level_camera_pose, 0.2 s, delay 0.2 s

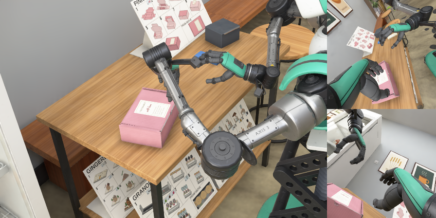R 90 843 1264, -87 44 21, -42 -90 11, 57, tips 15 11 124, 21 82 125, 4 82 125, -13 84 122, -27 86 109. L -22 811 1118, -1 100 1, -20 0 -98, 51, tips 15 -14 124, 21 -80 126, 4 -80 126, -12 -81 121, -28 -83 110. Base. Camera 1040, -4 62 79, 100 6 0
R523711566413544521458410511057t500500500i500500500m500500500r500500500l500500500 L495703529499600501480500402051t500500500i500500500m500500500r500500500l500500500 B500500500

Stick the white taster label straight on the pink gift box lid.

done
